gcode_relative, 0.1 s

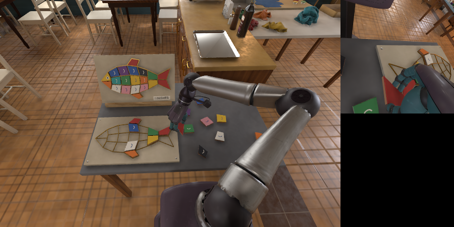R 439 80 66, 9 -12 -99, -67 73 -15, 33, tips 15 22 124, 23 71 125, 6 68 125, -10 42 56, -22 42 51. Base. Head -3 52. Camera 18 149 704, 62 -3 -79, -5 -100 0

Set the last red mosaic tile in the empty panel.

G91 G1 X-9.9 Y14.7 Z0.1 A-0.4 B-0.2 C6.3 S18.1
